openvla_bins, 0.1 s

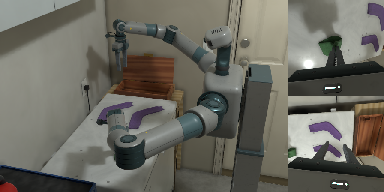R -139 -183 1952, 2 89 46, 47 -41 78, 62. L -112 246 1584, 5 59 81, 6 -81 58, 6. Base. Camera 1854, -2 -89 -45

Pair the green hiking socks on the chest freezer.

128 128 128 128 128 128 123 128 130 127 129 127 127 6 128 128 128
